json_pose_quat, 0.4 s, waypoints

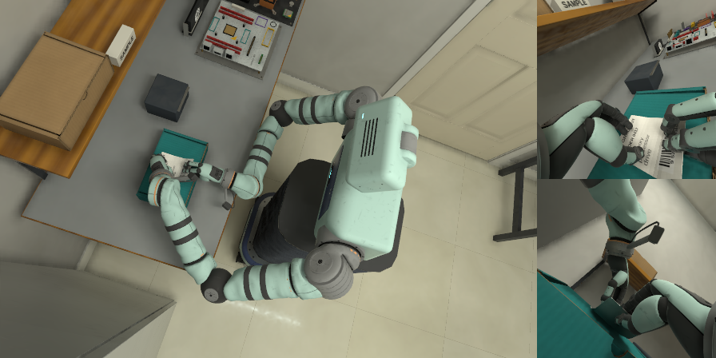R 513 44 915, 86 3 -52, 52 -5 85, 0, tips 13 35 104, 18 41 105, 3 42 105. L 572 55 910, -10 -25 -96, -81 59 -6, 30, tips 13 -18 104, 18 -60 105, 4 -61 105. Base. Camera 354 352 1961, -8 -33 -94, -94 -28 19
{"right": {"position": [0.513, 0.044, 0.915], "rotation": [0.330, 0.626, 0.605, 0.365], "gripper": 0.000, "thumb": [0.013, 0.035, 0.104], "index": [0.018, 0.041, 0.105], "middle": [0.003, 0.042, 0.105]}, "left": {"position": [0.572, 0.055, 0.910], "rotation": [0.103, 0.446, -0.885, 0.088], "gripper": 0.030, "thumb": [0.013, -0.018, 0.104], "index": [0.018, -0.060, 0.105], "middle": [0.004, -0.061, 0.105]}, "base": [0.000, 0.000, 0.000]}

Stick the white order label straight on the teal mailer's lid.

{"right": {"position": [0.513, 0.045, 0.915], "thumb": [0.018, 0.067, 0.084], "index": [0.015, 0.016, 0.090], "middle": [0.004, 0.031, 0.098]}, "left": {"position": [0.572, 0.054, 0.897], "rotation": [0.102, 0.447, -0.884, 0.089], "gripper": 0.031, "index": [0.018, -0.061, 0.106]}}
